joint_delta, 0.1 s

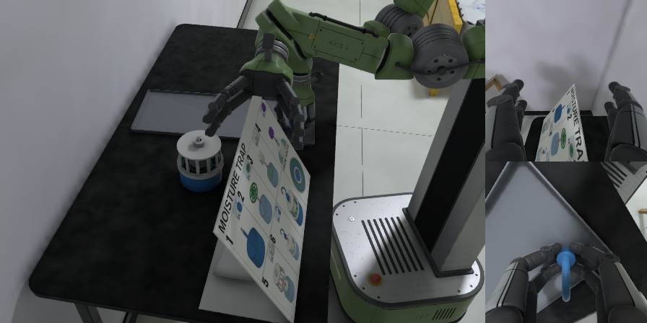R joints -21 -8 21 90 47 -130 -54, 413 -68 20, 0 0 -100, -54 84 0, 10, tips 18 -14 145, 18 12 146, -18 13 145, -18 -13 145. L joints -15 -12 78 39 71 109 -50, 586 311 336, 33 91 -26, 94 -34 0, 126, tips 18 74 147, 18 -74 147, -18 -74 147, -18 74 147. Torso joints 712. Base. Camera 684 889 823, -10 -72 -69, -99 13 1

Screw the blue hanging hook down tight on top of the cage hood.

R500500500500500500500493t500504499i500494498m500494498r500506498 B500500500
